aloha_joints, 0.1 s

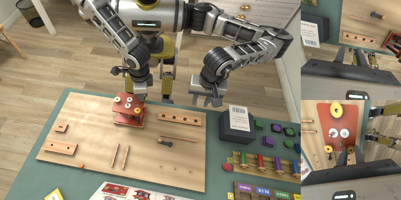R joints 144 -2 -136 105 -30 51 141, 365 -4 151, 0 0 -100, -99 -14 0, 22. L joints 99 53 -82 111 101 -102 -128, 402 218 184, 0 0 -100, -13 -99 0, 32. Torso joints 342. Base. Camera 758 59 742, -53 -4 -84, -7 100 0
[1.726, 0.931, -1.432, 1.936, 1.756, -1.779, -2.239, 0.29, 2.515, -0.031, -2.375, 1.830, -0.523, 0.885, 2.453, 0.20, 0.342, 0.000, 0.000, 0.000]

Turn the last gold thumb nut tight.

[1.726, 0.931, -1.432, 1.935, 1.756, -1.779, -2.240, 0.29, 2.584, -0.106, -2.449, 1.832, -0.379, 0.837, 2.777, 0.10, 0.342, 0.000, 0.000, 0.000]
